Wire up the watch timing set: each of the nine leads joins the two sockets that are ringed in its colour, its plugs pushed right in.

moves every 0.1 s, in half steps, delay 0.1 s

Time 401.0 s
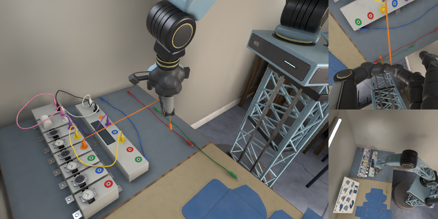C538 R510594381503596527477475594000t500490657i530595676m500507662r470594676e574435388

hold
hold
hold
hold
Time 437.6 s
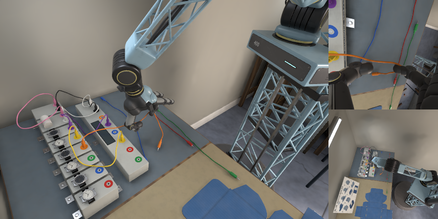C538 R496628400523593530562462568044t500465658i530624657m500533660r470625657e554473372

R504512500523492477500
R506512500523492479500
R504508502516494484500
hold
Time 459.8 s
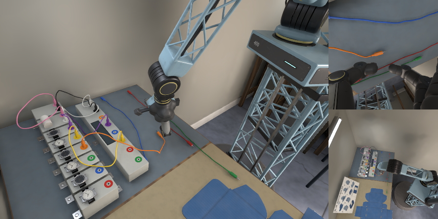C538 R511635402503594533463471588023t500476658i530624657m500522660r470624657e561466370

R502500498512448494500
R502502500512448494500
R502504500510446492500
R500504500510446492500
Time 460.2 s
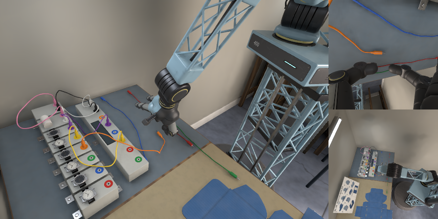C538 R511635402493592539431467565023t500476658i530624657m500522660r470624657e567468364

R500506498510448494500
R502506498510448494500
R502504498510448494500
R502504502510446494500
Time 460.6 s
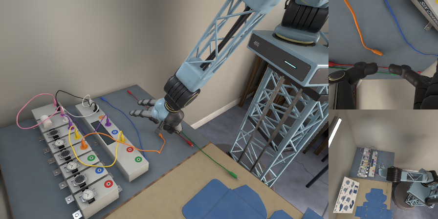C538 R511636402483590541411468531023t500476658i530624657m500522660r470624657e572470358

R502504502510446494500
R502504500510448492500
R502504502510448492500
R502506502510446494500
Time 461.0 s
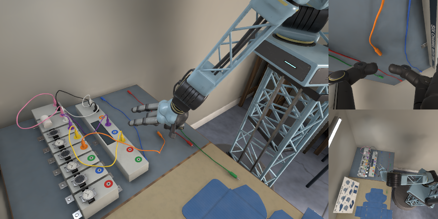C538 R511637402472588538404472492023t500476658i530624657m500522660r470624657e578473353

R502506500508446494500
R502504500510448494500
R500506504510450494500
R502514502508456494500e541550461
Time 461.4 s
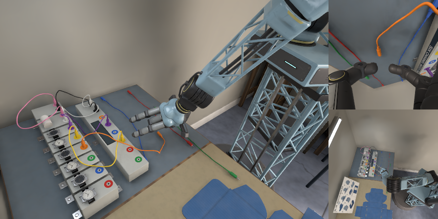C538 R511638402462587531413479455023t500476658i530624657m500522660r470624657e586478346

R502520500506464494500
R500528502504478498500
R500530502
R500522500
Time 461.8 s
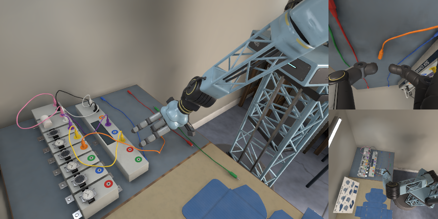C538 R511642402458587525428485433023t500476658i530624657m500522660r470624657e592488339

hold
hold
hold
R500500500
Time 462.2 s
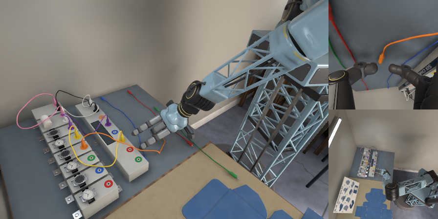C538 R511644402458587525428485432023t500476658i530624657m500522660r470624657e593492338

R500504502
R500508504498502498500
R498512504
R498512504
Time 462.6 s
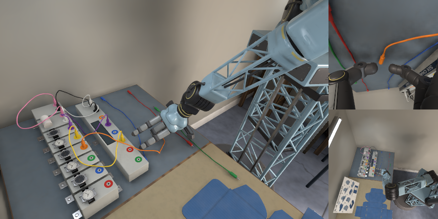C538 R511645403458587525427485433023t500476658i530624657m500522660r470624657e592493338

R500512502
R502510500
R500510502
R500510502
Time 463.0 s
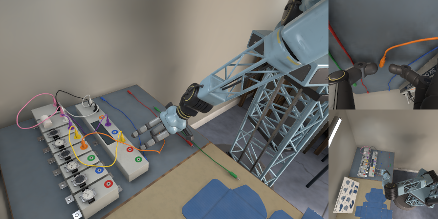C538 R511648403459588525427485433023t500476658i530624657m500522660r470624657e591495338

R500510502
R500510500
R500508500
R500500500
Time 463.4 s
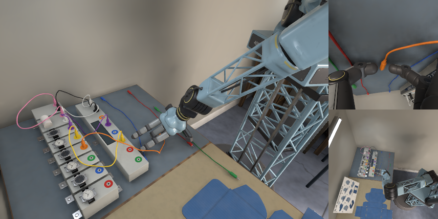C538 R511650403459588525427485433023t500476657i530624657m500522660r470624657e591497337

Rt500499501
hold
Rt500499501
hold
Rt500499501
Rt500500501m500499500
Rt500504501m500495500
R500502500t500505500
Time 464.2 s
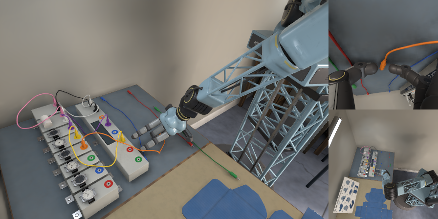C538 R511650403459588525427485433023t500476658i530624657m500522660r470624657e591497337

Rm500495500
R500504500t500504500m500495500
Rm500495500
Rt500503501m500495500
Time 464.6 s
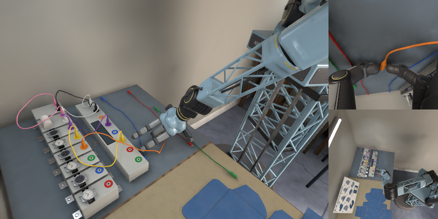C538 R511650403459588525427485433011t500481657i530624657m500516660r470624657e591497337

R498504500t500503501m500495500
Rt500503500m500500499
Rt500499500m500499499
Rt500501499i500498502m500496498r500498502
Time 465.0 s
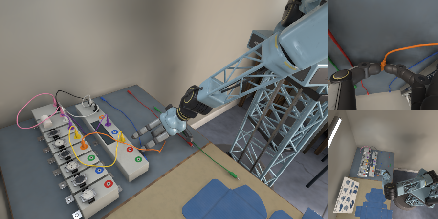C538 R511650403459588525427485433006t500484658i530624657m500513660r470624657e590497337

Ri500493506m500494498r500493506
hold
Rt500502499i500492506r500492506
Rt500503499i500492506m500494497r500492506
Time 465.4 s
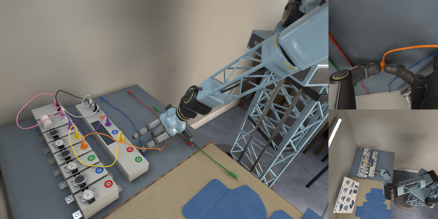C538 R511650403459588525427485433005t500483657i530619662m500511660r470619662e590497337

Ri500492506m500493497r500492506
Rt500504498i500492505m500492496r500492505
Rt500505498i500492505m500491496r500492505
Ri500492505r500492505
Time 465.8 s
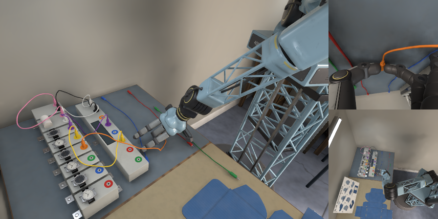C538 R511650403459588525427484433005t500483657i530612667m500511660r470609669e591497337

Ri500492505r500492505
Ri500492505r500492504
hold
hold
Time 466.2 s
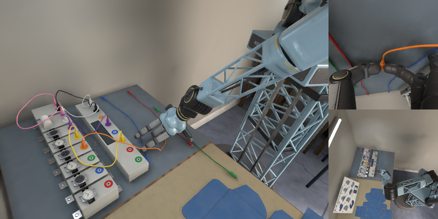C538 R511650403458588524427484433005t500483657i530610668m500511660r470599674e591498337

Ri500492505m500491495r500496502
Rt500507497m500489494r500498501
R500496502t500509495m500485491r500503498
R500486502t500510495i500495503r500508496
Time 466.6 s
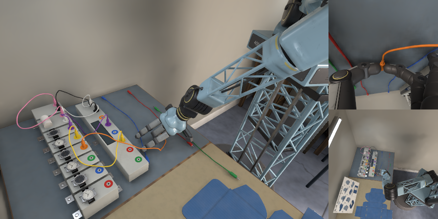C538 R511650403458588524427484433004t500483658i530609669m500511660r470596676e591498337

R500470502t500511494i500497501m500484490r500509495
R500454500i500501499m500483490r500507496
R500426500496506502500i500500499m500482489r500502499
R498398500490512506500i500496502m500484490r500496502
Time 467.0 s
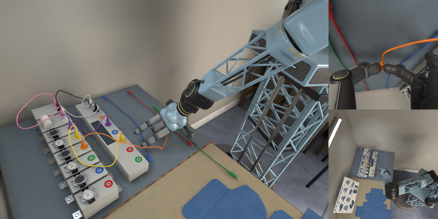C538 R511643403458588525427484433004t500483658i530605671m500511660r470605671e591491339

R494384502480524511500i500493504m500483490r500493504
R488386504472534517500t500513492m500480487r500493504e517388548
R478396503465538519500i500495503m500479487e513402550
R470404499465538519500t500514492i500498501m500478486r500499501e507412554
